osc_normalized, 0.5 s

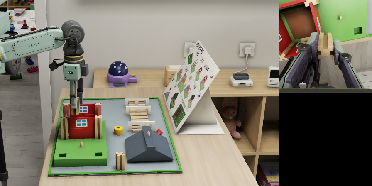R 575 -226 187, 0 0 -100, -1 -100 0, 23. Base. Camera 971 -1671 815, -11 92 -37, 99 13 2

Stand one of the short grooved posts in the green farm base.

[-0.106, -0.608, -0.274, 0.005, 0.013, 0.302, 1.00, 0.000, 0.000, 0.000]
